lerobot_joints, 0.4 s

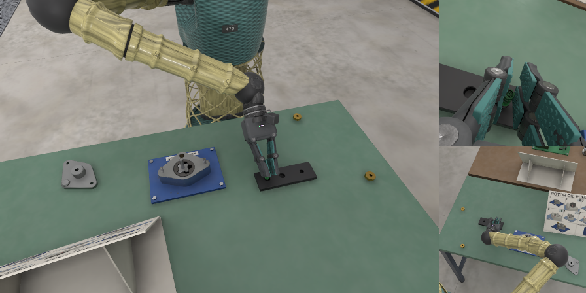R joints 109 26 58 119 32 65 109, 779 30 61, 82 13 -56, 16 -99 0, 12. Torso joints 531. Camera 1170 -133 664, -63 5 -78, 11 99 -2
{"j1.pos": 109.0, "j2.pos": 25.9, "j3.pos": 57.9, "j4.pos": 118.9, "j5.pos": 31.8, "j6.pos": 65.0, "j7.pos": 108.6, "grip.pos": 11, "t1.pos": 531.4}

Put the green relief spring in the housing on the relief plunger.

{"j1.pos": 113.5, "j2.pos": 31.1, "j3.pos": 57.9, "j4.pos": 123.2, "j5.pos": 34.6, "j6.pos": 64.1, "j7.pos": 105.8, "grip.pos": 6, "t1.pos": 531.4}
